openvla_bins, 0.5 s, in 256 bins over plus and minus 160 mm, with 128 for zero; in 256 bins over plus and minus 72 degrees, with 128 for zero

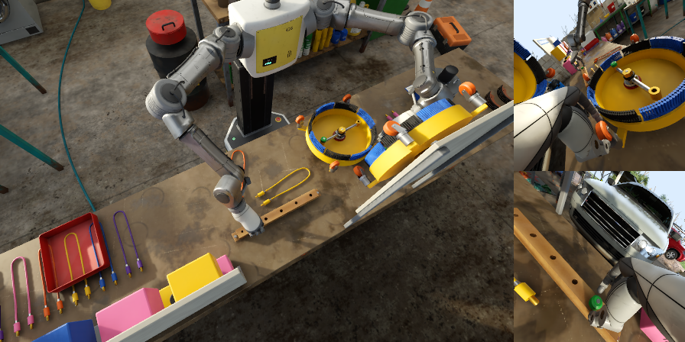R -13 215 990, 0 44 90, 69 65 -32, 23, tips 14 23 134, 16 78 136, 7 47 80, -11 43 71. L 546 -141 1071, -2 47 88, 87 -42 24, 21, tips 14 -24 134, 18 -74 135, 7 -48 68, -11 -47 60. Base. Camera 1024, 0 -44 -90

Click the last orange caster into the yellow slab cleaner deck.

128 127 128 128 128 128 55 128 128 128 128 128 128 128 128 128 128 128 128 127 121 117 128 128 128 77 127 135 128 128 119 128 128 129 133 128 130 132 128 128 128
